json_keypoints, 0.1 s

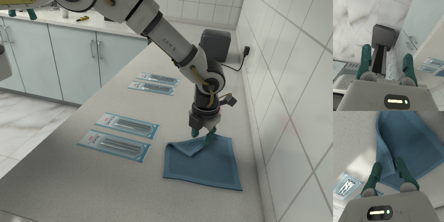R 190 -720 52, 12 -7 -99, -53 -85 0, 30. L 402 -10 255, 0 0 -100, 0 -100 0, 72. Camera -295 -698 441, 82 15 -55, 23 -97 9
{"right": {"points": [175.2, -711.4, 171.2, 203.3, -699.1, 52.5, 176.6, -741.4, 52.4]}, "left": {"points": [402.5, -10.3, 375.3, 402.4, -56.1, 255.2, 402.3, 35.9, 255.3]}}

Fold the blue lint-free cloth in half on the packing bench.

{"right": {"points": [175.6, -711.4, 170.8, 203.7, -699.1, 52.2, 177.0, -741.4, 52.0]}, "left": {"points": [402.6, -10.2, 375.2, 402.5, -56.1, 255.2, 402.5, 35.9, 255.2]}}
